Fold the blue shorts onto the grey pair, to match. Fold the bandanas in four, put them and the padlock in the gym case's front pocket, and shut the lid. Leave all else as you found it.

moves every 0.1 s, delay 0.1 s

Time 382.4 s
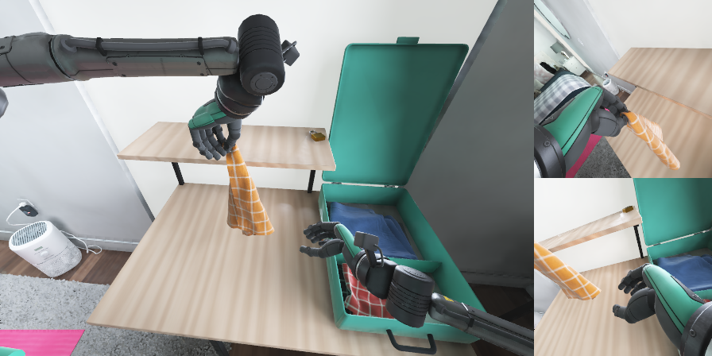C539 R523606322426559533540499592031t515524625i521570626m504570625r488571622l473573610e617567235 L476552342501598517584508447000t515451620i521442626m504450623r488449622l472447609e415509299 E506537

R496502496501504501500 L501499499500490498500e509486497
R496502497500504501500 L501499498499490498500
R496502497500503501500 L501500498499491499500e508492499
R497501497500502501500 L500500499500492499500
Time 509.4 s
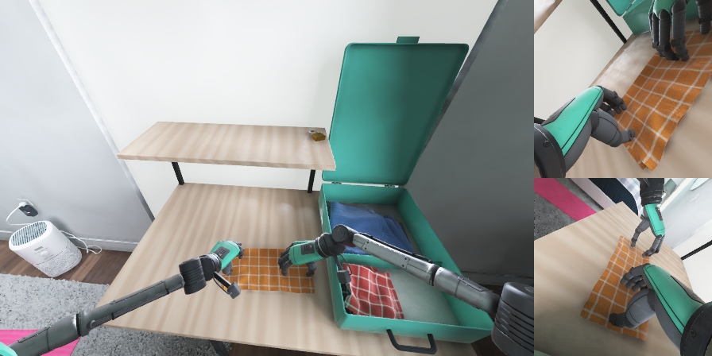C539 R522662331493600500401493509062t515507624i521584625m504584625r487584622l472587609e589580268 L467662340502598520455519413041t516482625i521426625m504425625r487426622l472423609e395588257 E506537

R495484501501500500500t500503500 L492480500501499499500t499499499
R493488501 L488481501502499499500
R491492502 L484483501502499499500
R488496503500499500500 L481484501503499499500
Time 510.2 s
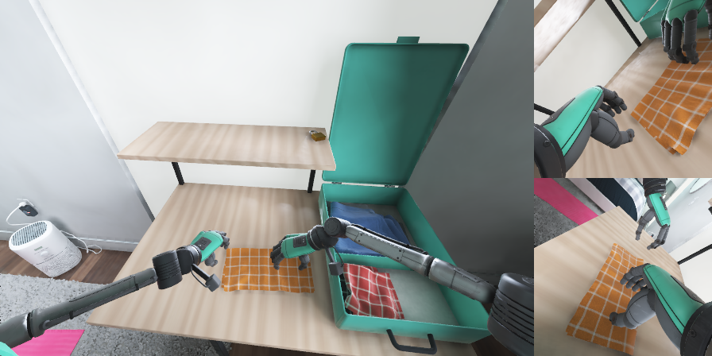C539 R516656332494600501401494508060t515509624i521584625m504584625r487584622l472587609e588578271 L456648341503596526459525412040t515481624i521426625m504425625r487426622l472423609e384578253 E506537

R488502503500499499500 L477487501503499500500
R487501503 L478487501503499500500
R487501503500499500500 L477487501503498499500
R488501504 L477486501503498499500
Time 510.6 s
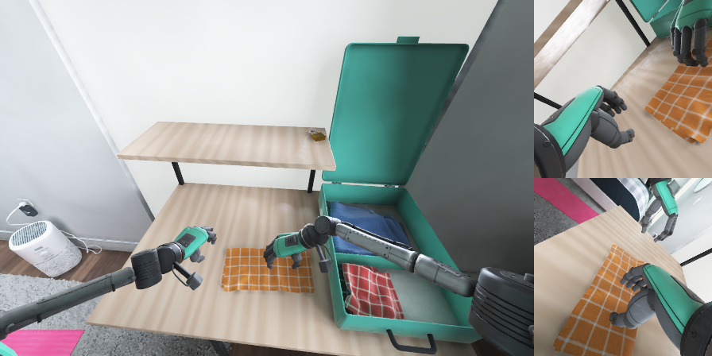C539 R510657334495600500400495507060t515509624i521584625m504584625r487584622l472587609e583579274 L446642341503595531460530413040t515481624i521426625m504425625r487426622l472423609e379571250 E506537

R488501503500499499500 L477487501503498499500e489478495
R488501503 L479488501502498499500
R489501503500499499500 L481488501502498499500
R491502502 L484491500502499500500
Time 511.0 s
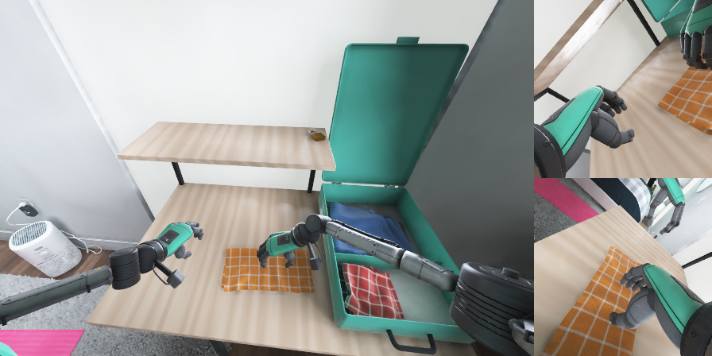C539 R505657335496600500400496506060t515509624i521584625m504584625r487584622l472587609e578579276 L437637342504594535463534413040t515481624i521426625m504425625r487426622l472423609e375562248 E506537

R494501501e495498504 L488493500
R496500500 L493496500501500500500
L497498500
hold
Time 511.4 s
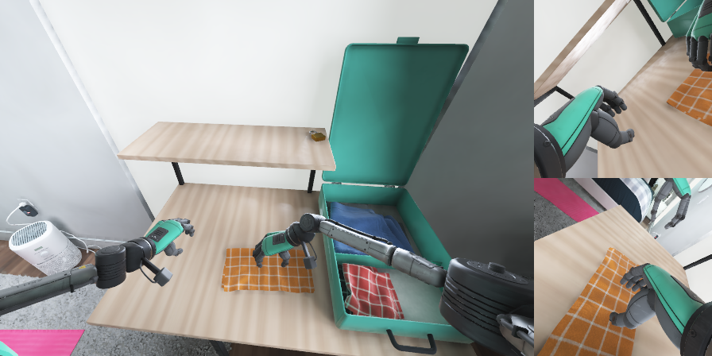C539 R502658336496600500400496505060t515509624i521584625m504584625r487584622l472587609e575579278 L432633342504593537464536414040t515481624i521426625m504425625r487426622l472423609e373557247 E506537

R500500500
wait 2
R499501500
R499503500501499500500
R498506500
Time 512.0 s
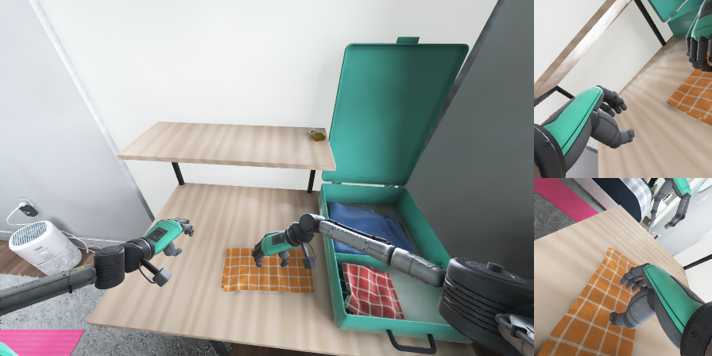C539 R502658336496600500400496505060t515509624i521584625m504584625r487584622l472587609e575579278 L432633342504593537464536414040t515481624i521426625m504425625r487426622l472423609e372557246 E506537

R498509500
R497510500
R497509499
R497507499500500499500
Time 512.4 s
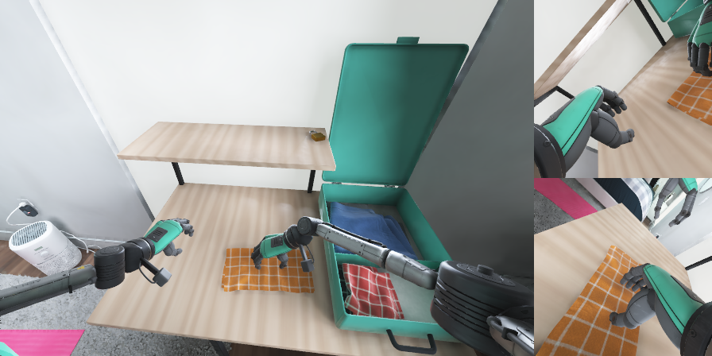C539 R501662336496600501400496504060t515509624i521584625m504584625r487584622l472587609e572580277 L432633342504593537464536414040t515481624i521426625m504425625r487426622l472423609e372557246 E506537

R498504500 L500499500
R499502500
hold
hold
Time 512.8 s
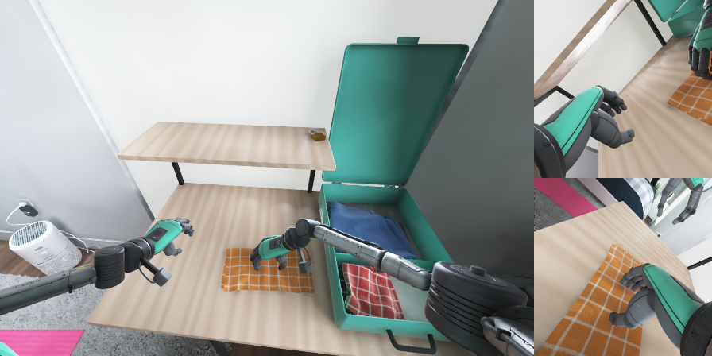C539 R500664336497600501400497504060t515509624i521584625m504584625r487584622l472587609e570581277 L432633342504593537464536414040t515481624i521426625m504425625r487426622l472423609e373557247 E506537

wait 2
R500502500
R500503500
R500504500
R501505500
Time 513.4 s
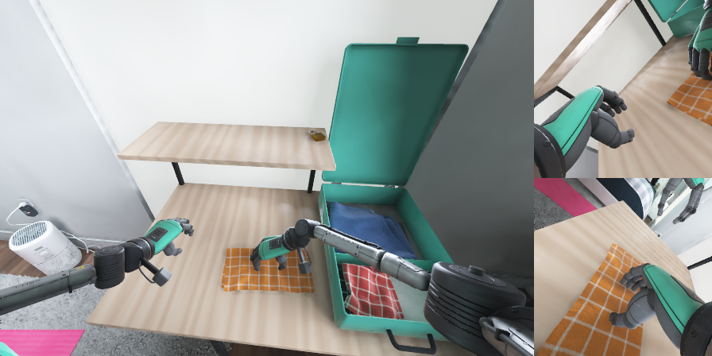C539 R500664336497600501400497504060t515509624i521584625m504584625r487584622l472587609e570581278 L432633342504593537464536414040t515481624i521426625m504425625r487426622l472423609e372557247 E506537

R501504500t500501501
hold
Rt499501501
hold
R501504499t498502500
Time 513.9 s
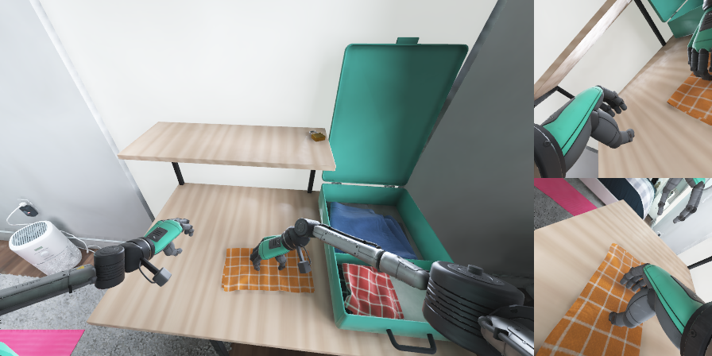C539 R500664337498600501400498504060t516509625i521584625m504584625r487584622l472587609e570581278 L432633342504593537464536414040t515481624i521426625m504425625r487426622l472423609e373557247 E506537

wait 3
R500504499500500500500
R500503499500500499500
hold
R500503500t499503500i500498500m500499500r500496500l500495500
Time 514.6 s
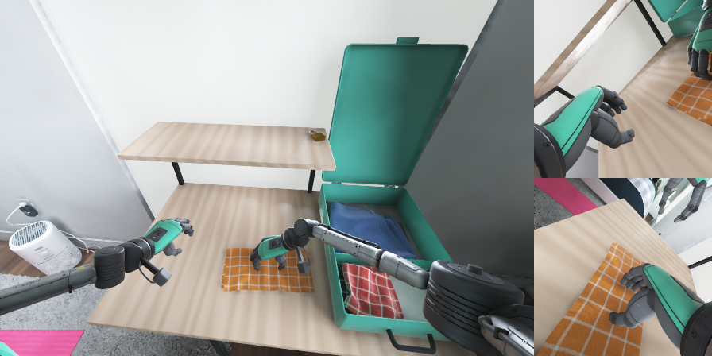C539 R500664336499600501400499504060t515509625i521584625m504584625r487584622l472587609e570581278 L432633342504593537464536414040t515481624i521426625m504425625r487426622l472423609e372557247 E506537

R500504500t500508500i500495500m500498500r500494500l500494500
Rt500514499i500493500m500496500l500495500
Rt500515499i500493500m500496500l500497500
Rt501516498i500493499m500494499r500496500l500496500
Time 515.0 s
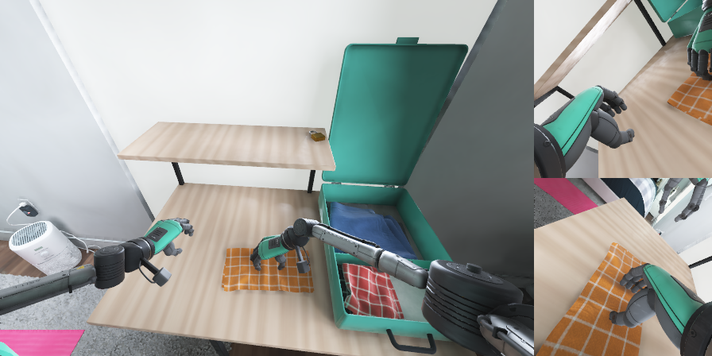C539 R500664337500600501400500505053t515513625i521580625m504582625r487579622l472581609e569581278 L432633342504593537464536414040t515481624i521426625m504425625r487426622l472423609e372557247 E506537

Rt501509499m500494500r500494500l500494500
Rm500496500r500496500l500496500
R500503498t500497500i500501500m501500500r500501500l500501500
Rt499492501i500505501m500503500r500505500l500505500
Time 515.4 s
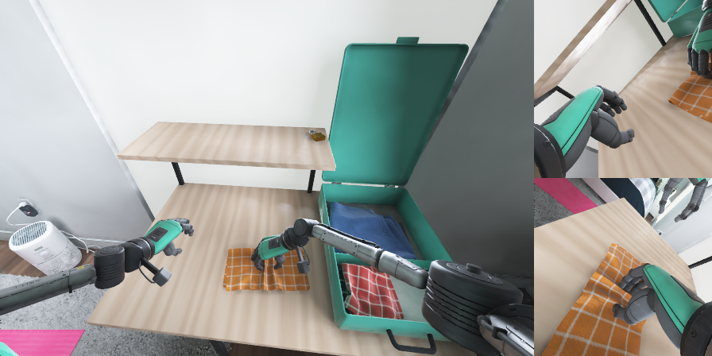C539 R500664337499600501400499504035t516524623i521573624m504576625r487574622l472575609e569581278 L432633342504593537464536414040t515481624i521426625m504425625r487426622l472423609e372557247 E506537

Rt499491501r500505500l500506500
Rt500490502i500504501m500503501
Rt500490501
R501504499t500490501
